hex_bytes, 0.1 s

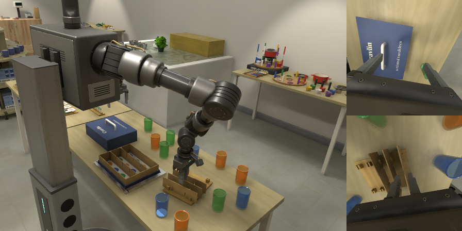R 78 751 982, 0 100 0, -59 0 -81, 22. L -320 659 1600, 0 100 0, 79 0 62, 110. Base. Camera 1654, 2 41 91, 100 -4 0

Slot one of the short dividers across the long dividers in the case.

7DD80485C80E7E87DCCDA800800800800800800000800800800
